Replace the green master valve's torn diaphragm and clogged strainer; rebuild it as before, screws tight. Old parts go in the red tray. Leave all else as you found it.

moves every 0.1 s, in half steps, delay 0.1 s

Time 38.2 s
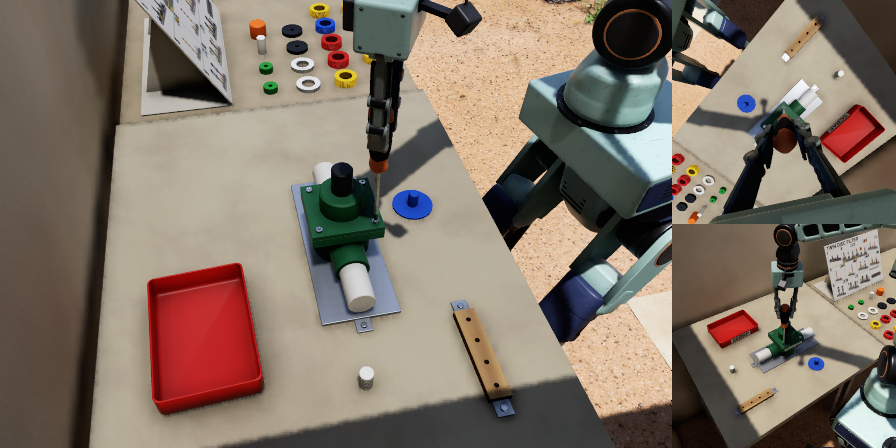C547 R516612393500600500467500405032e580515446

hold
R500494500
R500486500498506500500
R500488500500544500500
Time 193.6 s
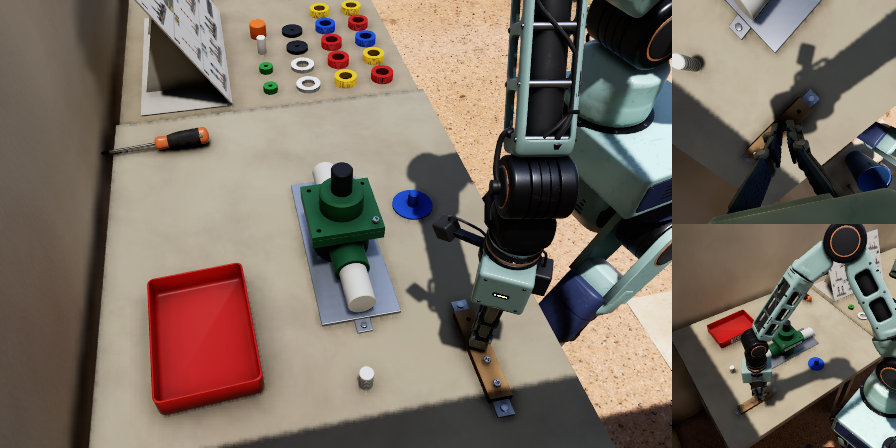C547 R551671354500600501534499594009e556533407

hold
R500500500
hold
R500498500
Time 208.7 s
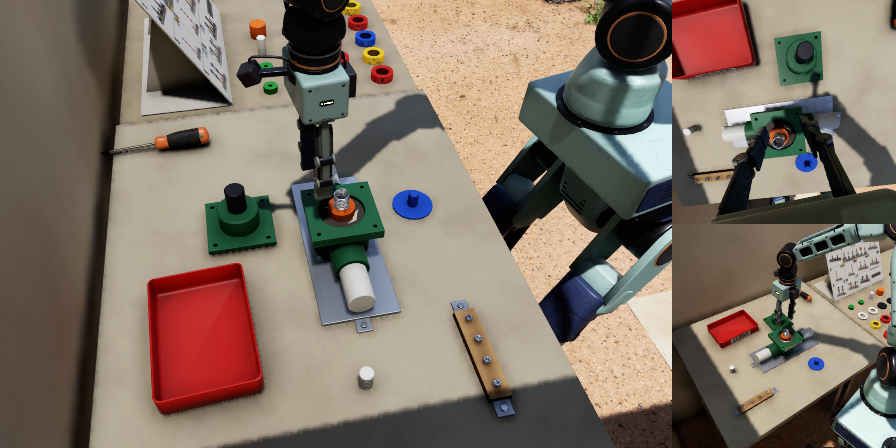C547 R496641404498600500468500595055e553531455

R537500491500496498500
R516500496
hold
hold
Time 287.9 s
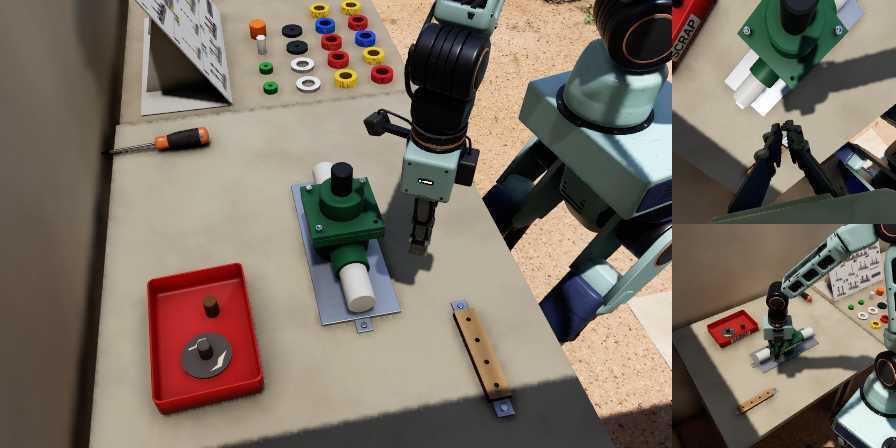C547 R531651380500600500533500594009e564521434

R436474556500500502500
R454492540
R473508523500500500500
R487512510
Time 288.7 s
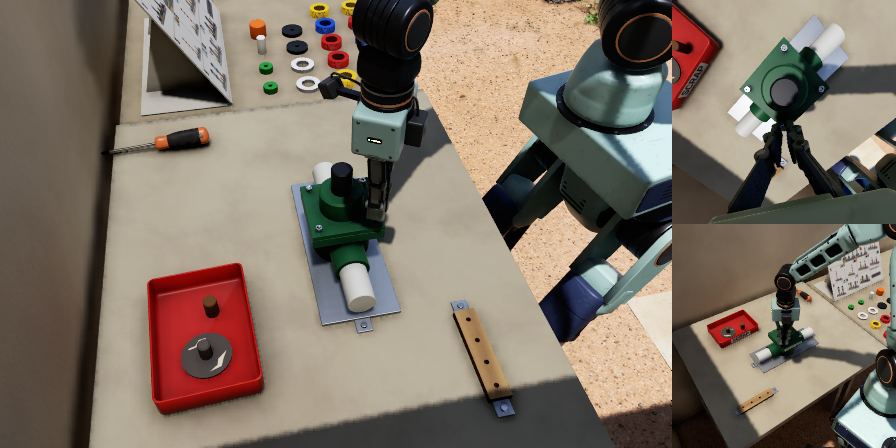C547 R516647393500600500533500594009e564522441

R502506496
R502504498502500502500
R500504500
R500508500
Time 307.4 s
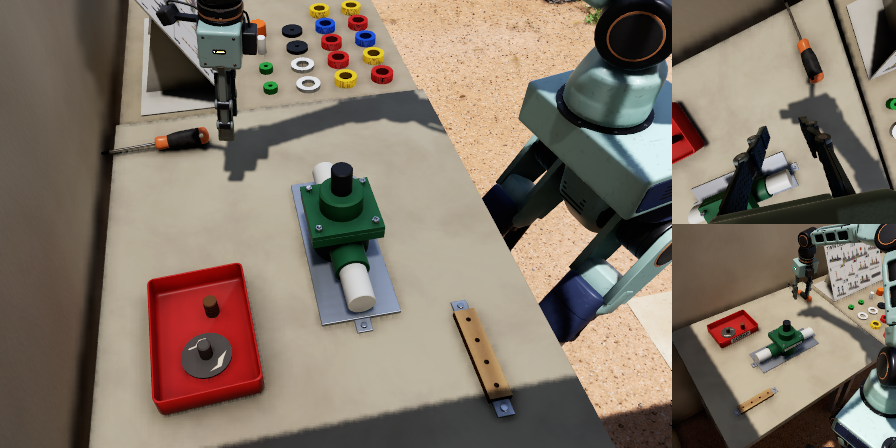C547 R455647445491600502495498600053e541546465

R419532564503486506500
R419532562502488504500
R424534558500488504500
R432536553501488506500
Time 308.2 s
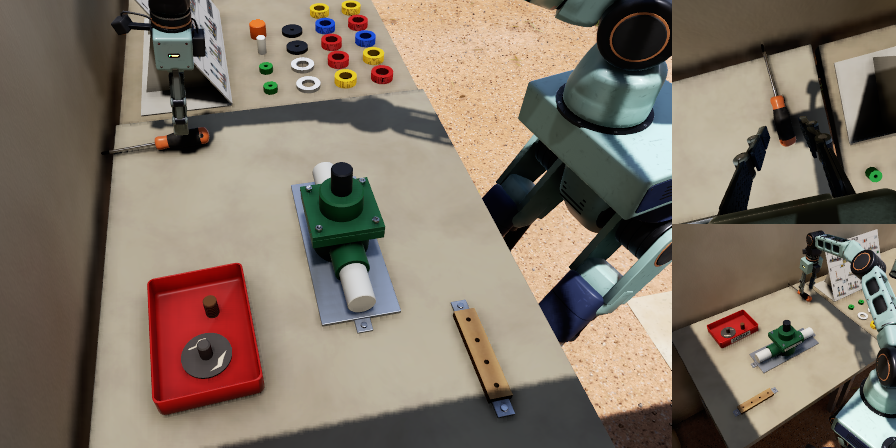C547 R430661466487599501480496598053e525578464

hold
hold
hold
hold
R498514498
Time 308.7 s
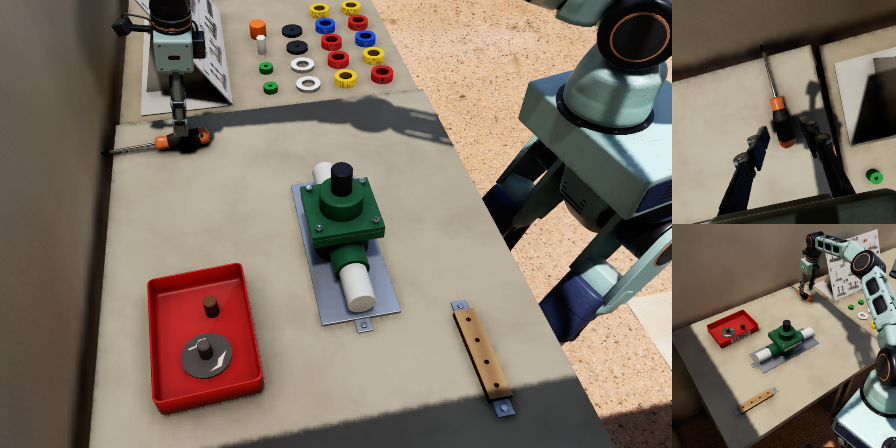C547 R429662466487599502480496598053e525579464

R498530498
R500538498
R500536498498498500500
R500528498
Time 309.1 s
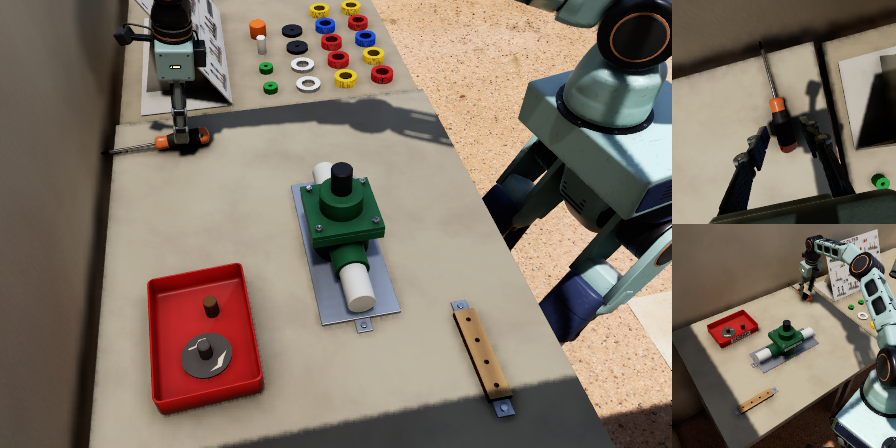C547 R429667466487599502480496598053e525581464

R500522500500500500500
hold
R500504500
hold
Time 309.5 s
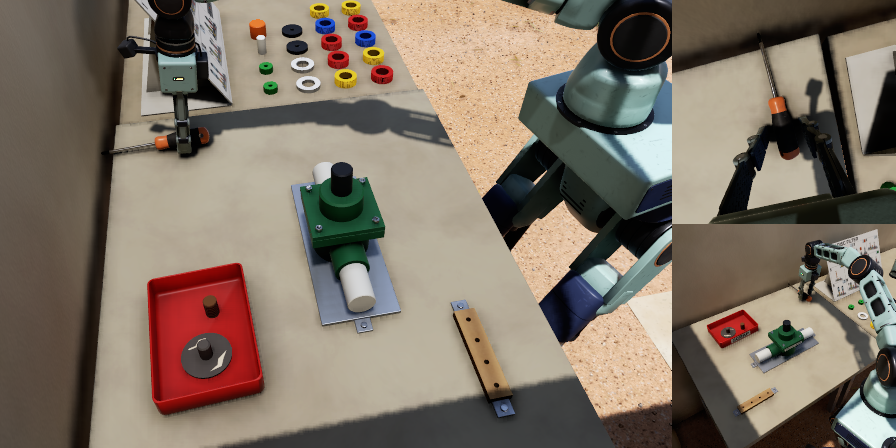C547 R429672465487599501480496598053e524584464

R500500500500500500460
R500500500500500500460
R500500500500500500460
R500500500500500500460
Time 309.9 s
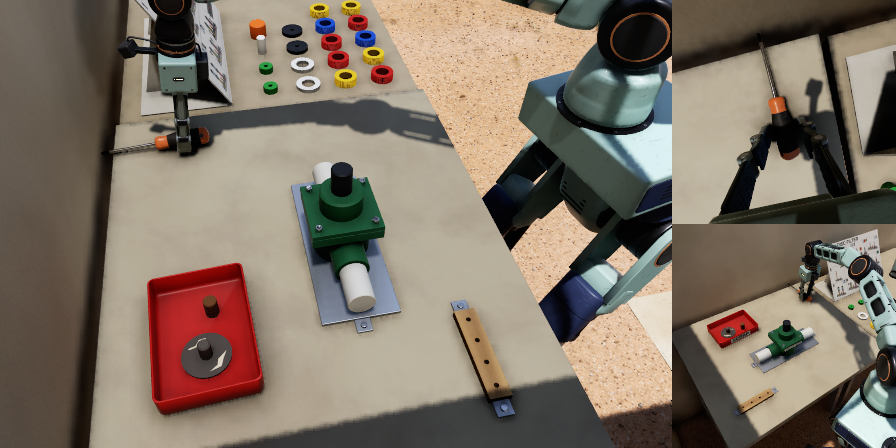C547 R429672465487599501480496598045e524584464

R500500500500500500466
hold
hold
hold
R514476500e513472521
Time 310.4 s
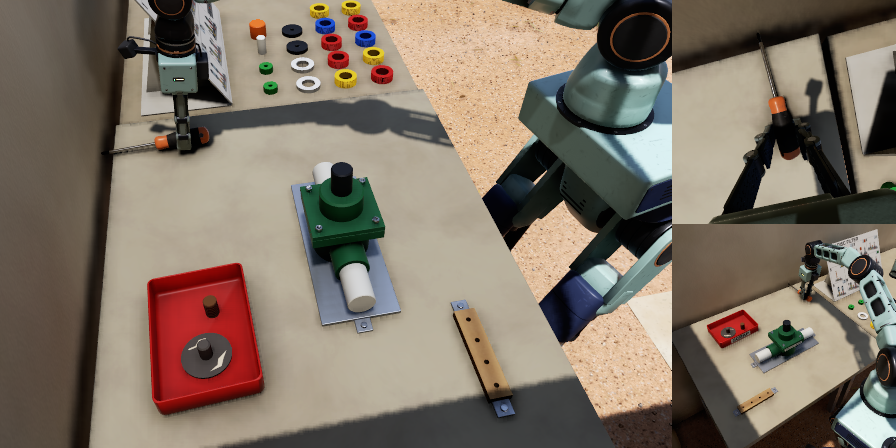C547 R429672465487599501480496598032e524584464

R531454502
R537450504
R536464500
R535472492501492494500
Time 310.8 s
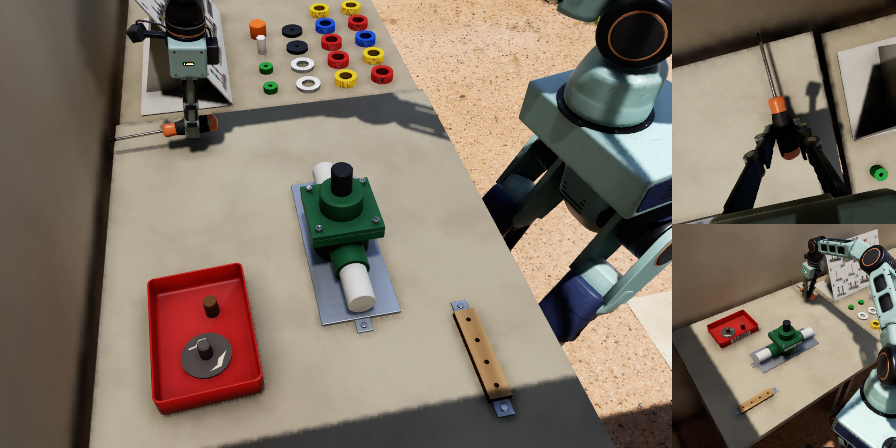C547 R434664466486599502480496598032e529574469

R540470485505484487500
R557458475506474481500
R577446467509466475500
R587440467511464473500
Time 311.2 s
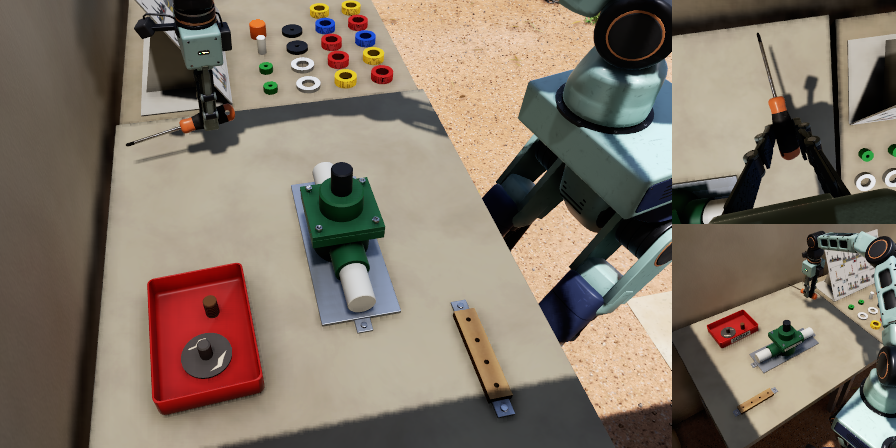C547 R446656461496600504465495594032e532565470

R588440465513462470500
R588438465515460472500e519454476
R588436463517460474500e521452473
R588436465519462476500e524450469
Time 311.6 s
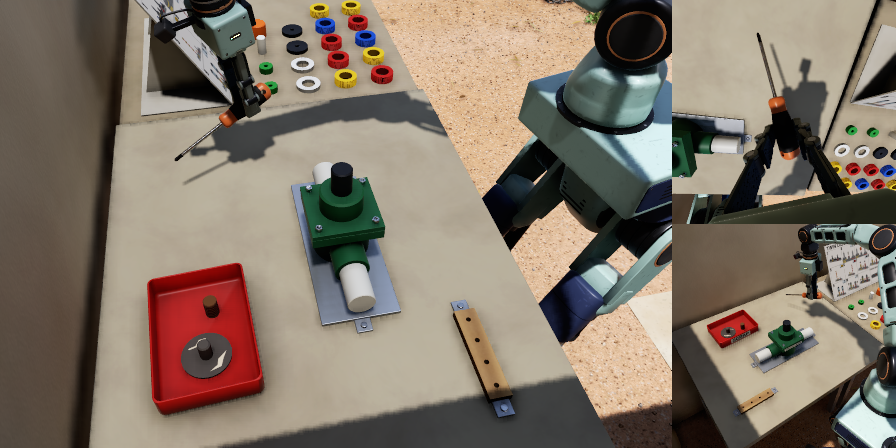C547 R465643454513598515439496579032e537553466

R588436465521462475500
R588438465521462477500
R588436463524460479500
R588436463526460481500
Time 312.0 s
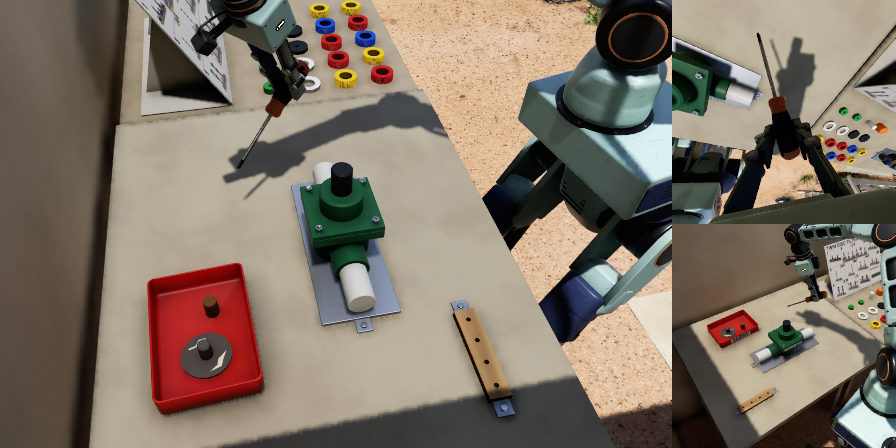C547 R481631447521592532421497561032e543542458

R586436465526462485500
R584438466527464487500e544454462
R581440468525464487500
R561454474521472489500
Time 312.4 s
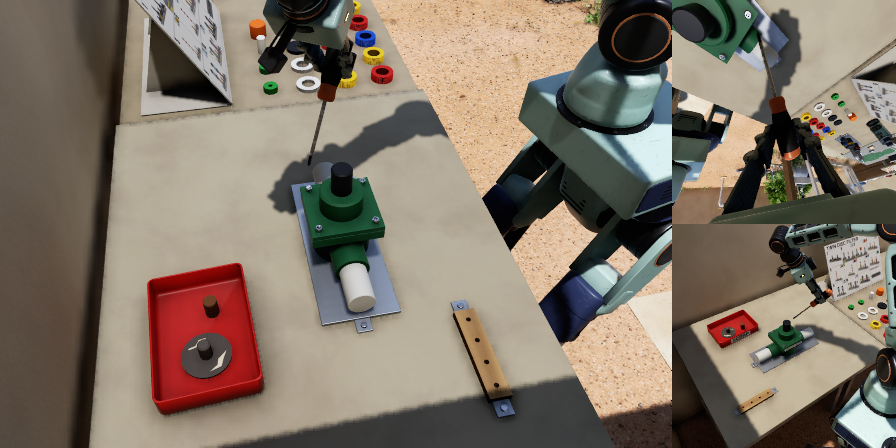C547 R502616438517580558405497532032e553530449

R542468483515482492500
R521484489507492495500
hold
hold
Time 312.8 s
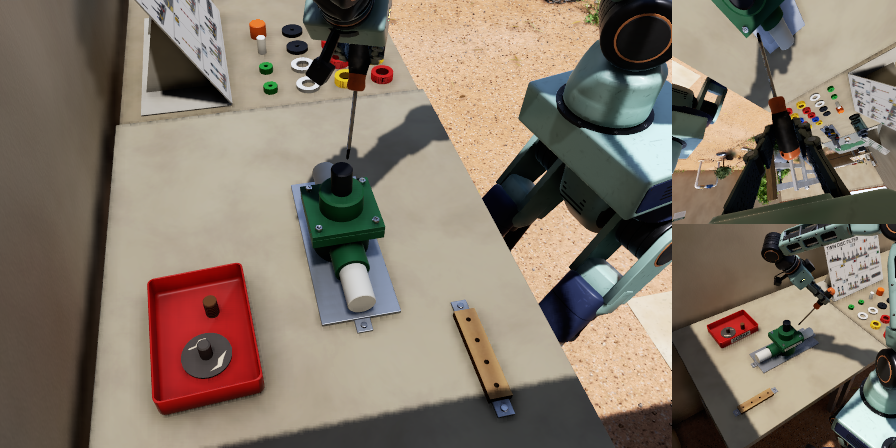C547 R510610434513574566402500520032e559525444

hold
R501514494
R501530488
R500538486
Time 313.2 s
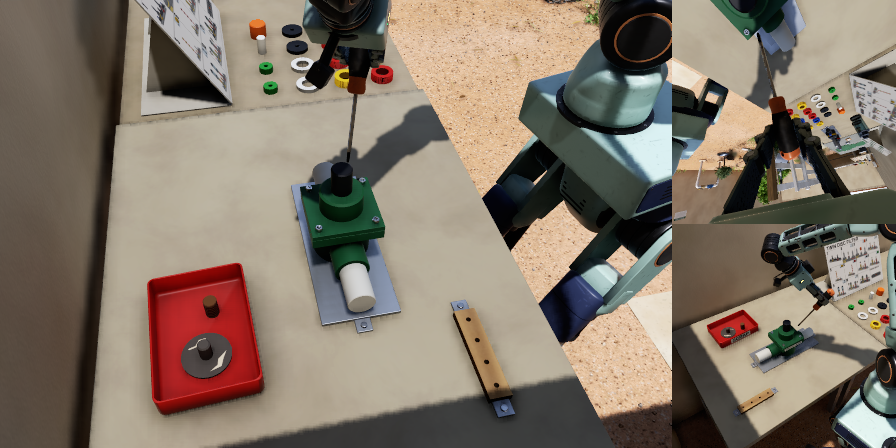C547 R510613434514574566402500520032e558526444

R501532488498500500500
R498512484490498501500
R498494480480498502500
R497482474472500505500
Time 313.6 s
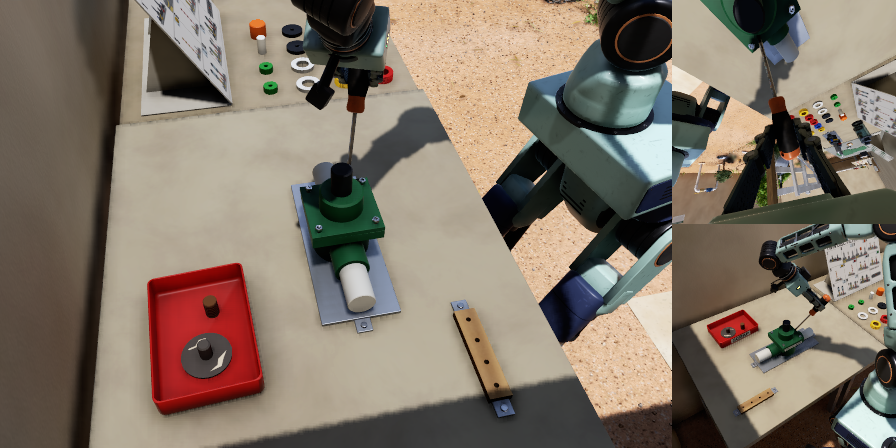C547 R510617431513576563402500520032e555528443

R494478466465500508500e542476527
R489478459461500509500
R489480459459500507500
R491482457459500507500
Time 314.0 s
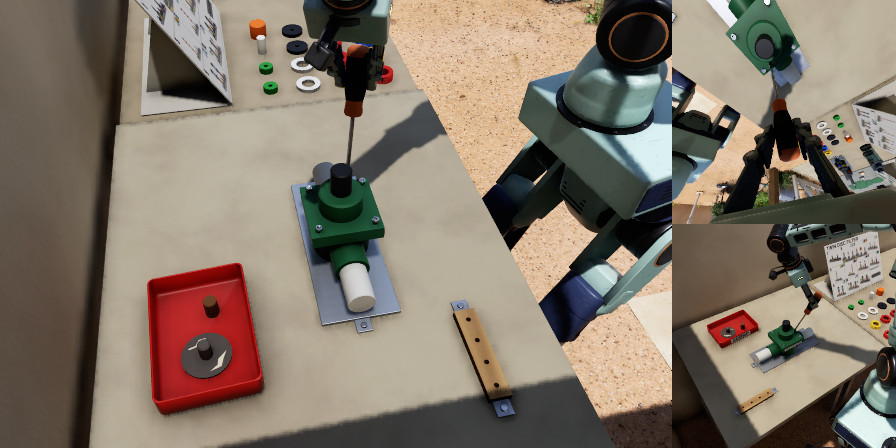C547 R508613423508590542402500519033e563523448

R491486459459502509500
R491490459461500509500
R493494463463500507500
R494496466468500506500
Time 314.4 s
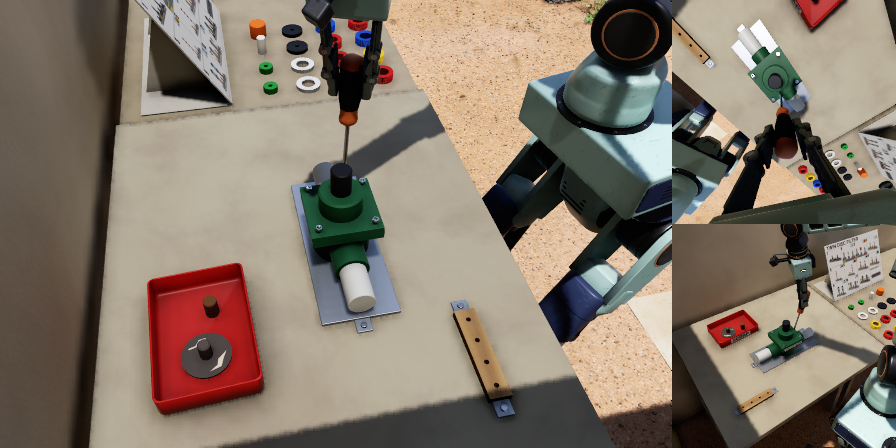C547 R506611416503598518402499520033e573519453

R495496472474500505500
R496498484484500502500
R500500500494502501500
R517494520498512500500
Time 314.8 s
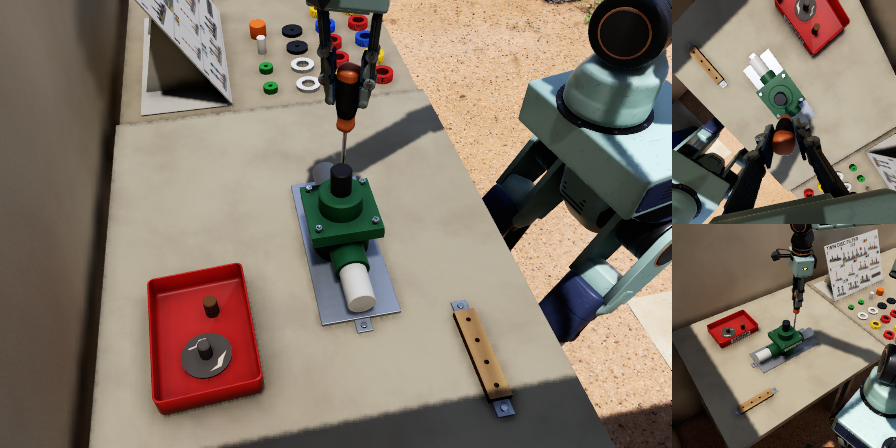C547 R505610410499600500402499520031e577518456

R531488539500522500500
R534490528500528500500e548480482
R527498505502528498500e528488480
R513502494502516498500
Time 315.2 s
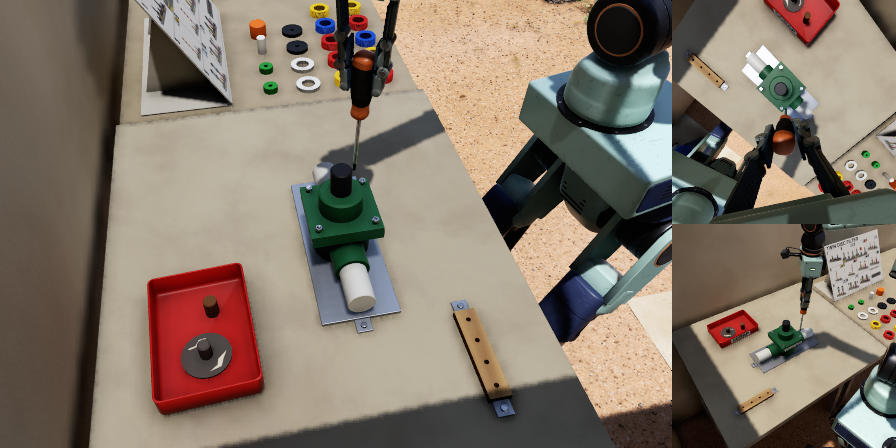C547 R511609415499600499407499536031e586514453

hold
hold
hold
R504502502502456500500
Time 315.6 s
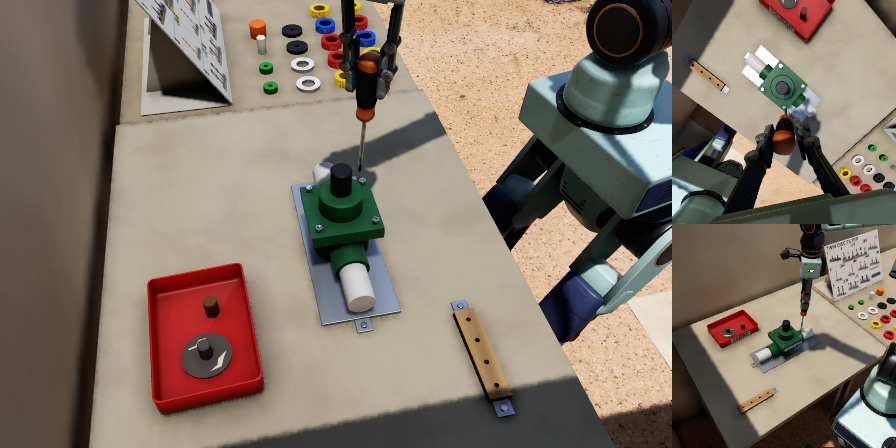C547 R512609414500600500408500540031e588513452

R508506503502410500500
R505504505500390500500e477520559
R500500504500388500500
R496500502500390500500
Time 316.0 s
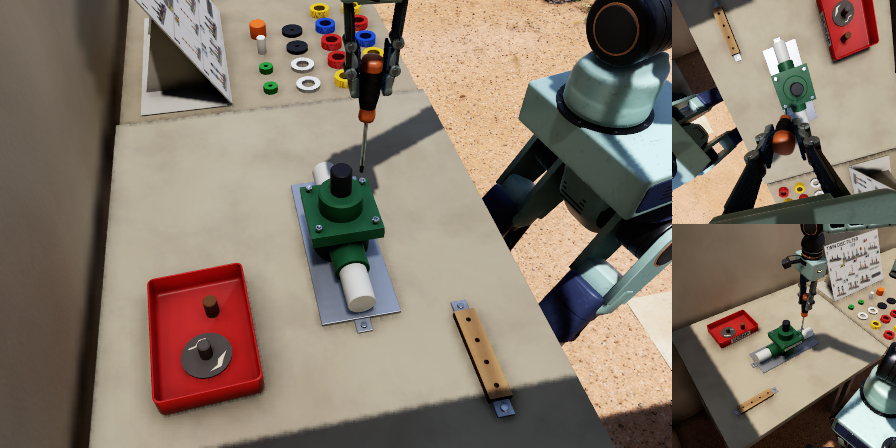C547 R513610415500600501401500488031e585516459

R496500500500390500500
R496500500500390500500
R496500500500396500500
R498500500500434500500
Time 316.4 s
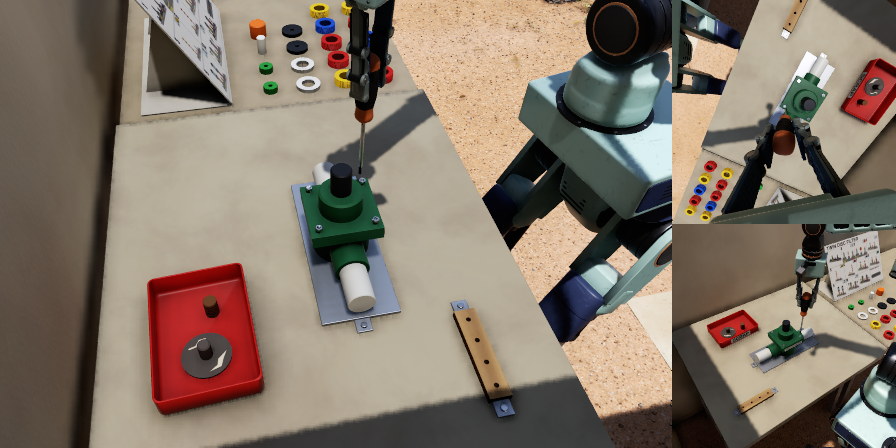C547 R512610415499600501450500413031e577524473

hold
hold
R500500500500500500500
hold
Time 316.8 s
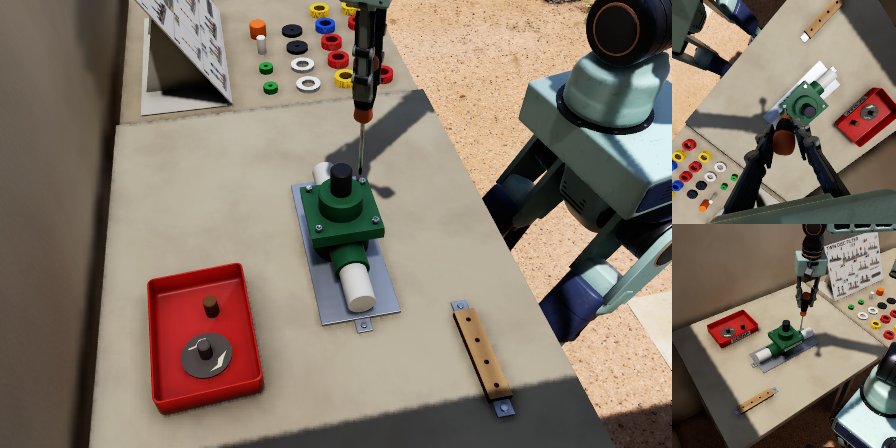C547 R512610415499600500468500405031e573527477

R500502500
R504510500500500498500
R506518501500498498500
R504520502
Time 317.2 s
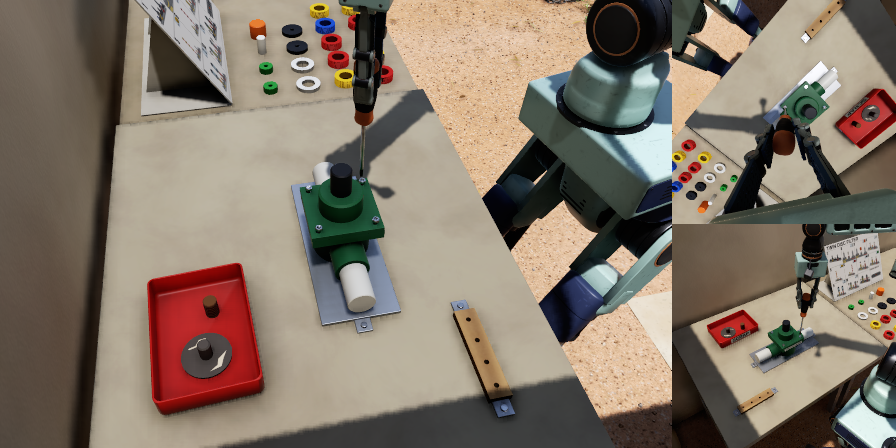C547 R512611415500600500469500405031e573528477

R500518500500506500500
R500512498500546500500
R502508498500588500500
R503508496500608500500
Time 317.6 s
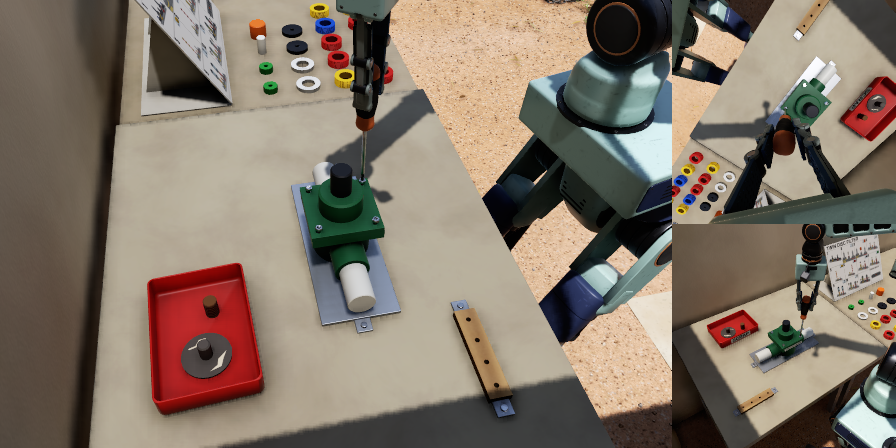C547 R513613415500600500449500414030e573526476

R502508496502614500500
R500510496502614500500
R500510496502612500500e529472438
R500510498502612500500e523478443
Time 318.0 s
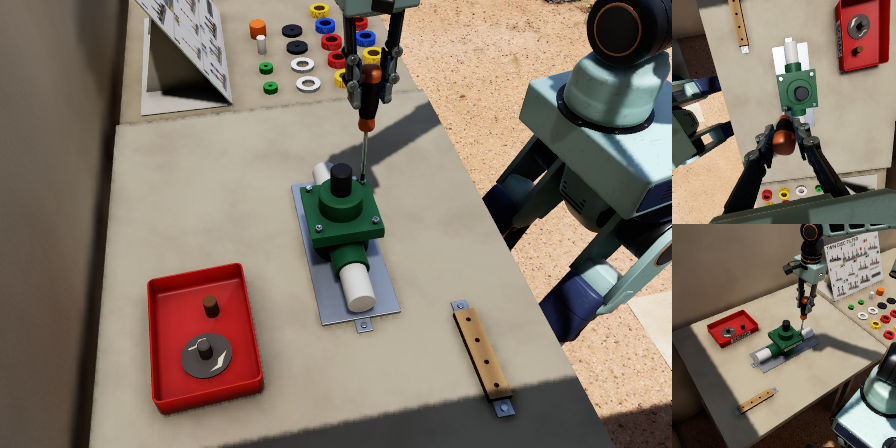C547 R513613414500600500405500470030e582518462

R500510498502614500500e520482445
R498510498502614500500e515486454
R498510498500612500500e510492463
R498510500500612500500e507494471
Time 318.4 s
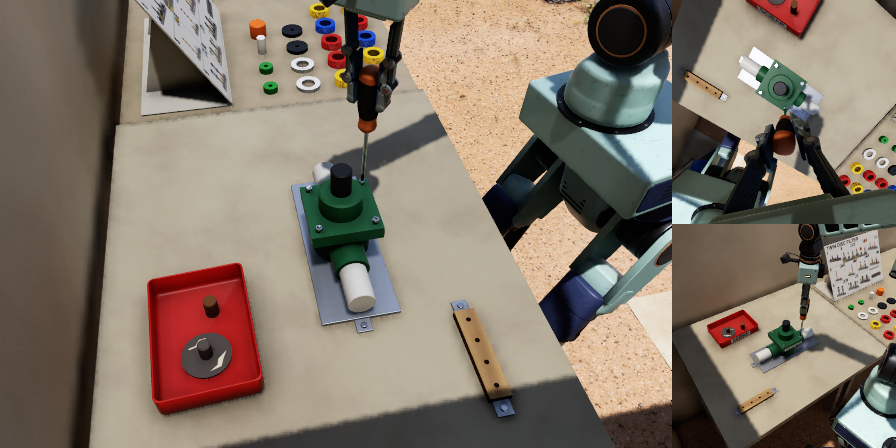C547 R512613414500600500420500560030e586514451

R498510500500612500500
R496510500500614500500
R496510500502612500500
R496510502500614500500
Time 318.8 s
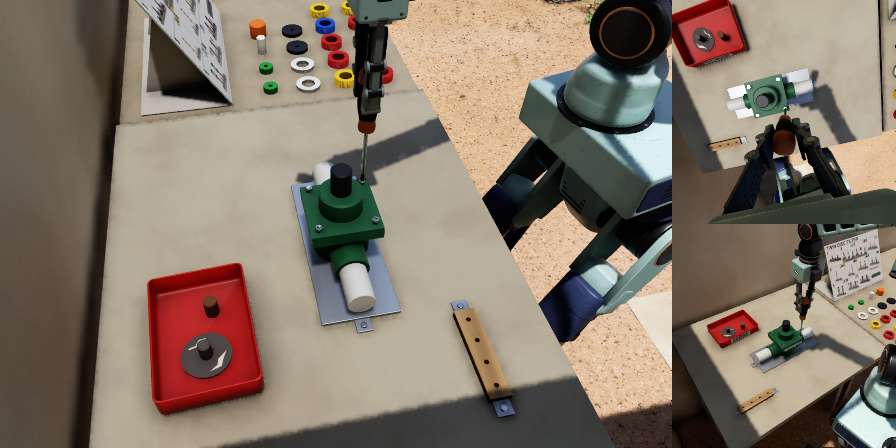C547 R512613414499600500490500599030e588512445

R498510502500614500500
R498510502500614500500
R498512502502612500500e494502499
R498512504500614500500
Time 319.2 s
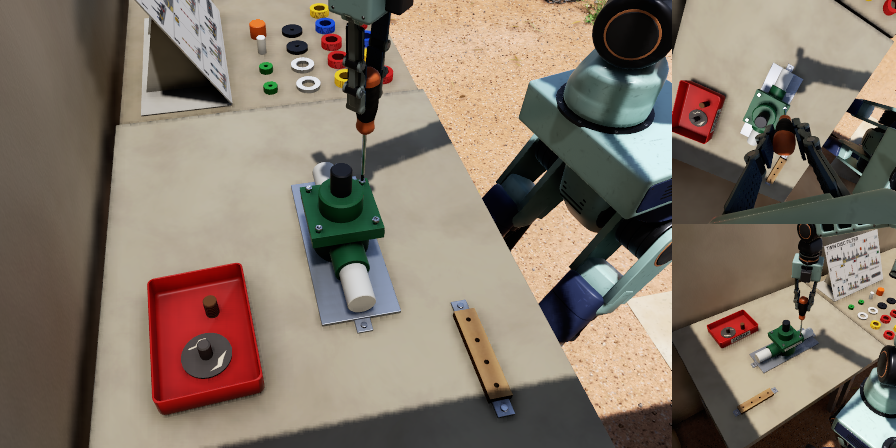C547 R511613414499600501567500574030e588512442

R499512506500614500500
R500512504500614500500
R500512504502614500500
R500512504502612500500
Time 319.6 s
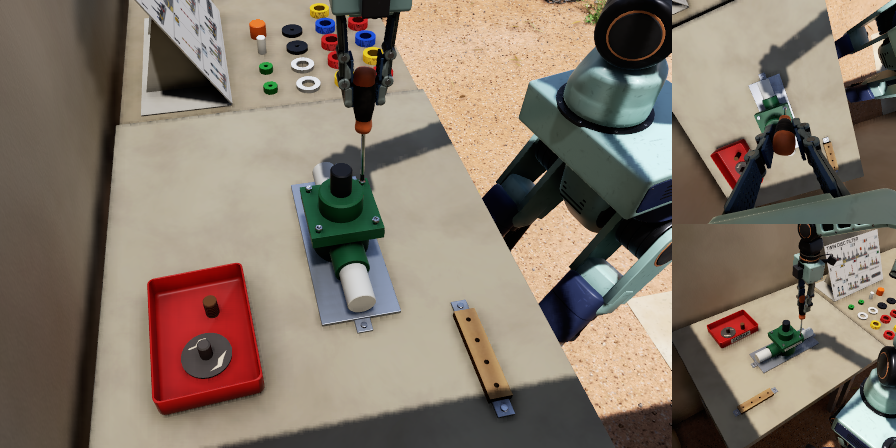C547 R511613415500600501600500500030e588512441

R502512504500606500500
R502512504500568502500
hold
R498512500502504500500
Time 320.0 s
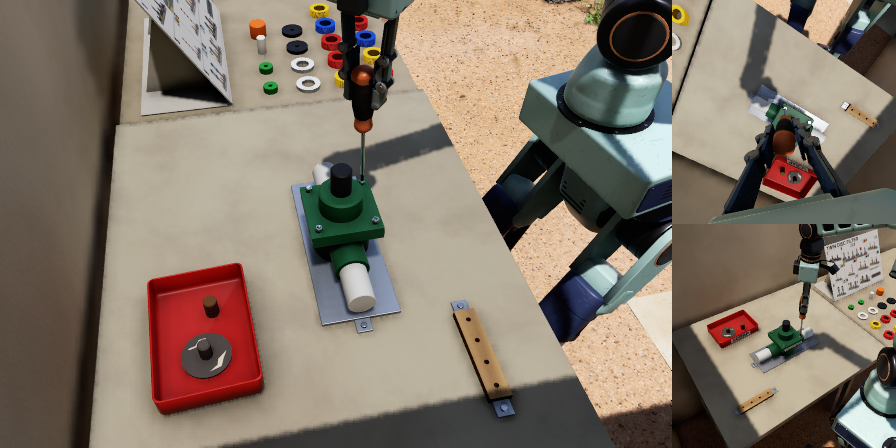C547 R511613415500600500583500444030e589512439

hold
hold
R502500502
R502490504500494500500
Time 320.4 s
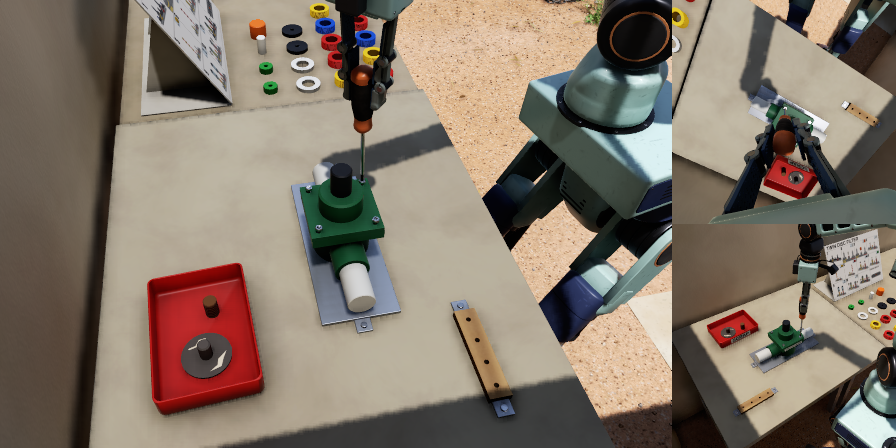C547 R511613415500600501582500443030e589512439

R500488502500456500500
R498492498500412500500e497500508
R498498496500392500500e494502513
R498500498500390500500
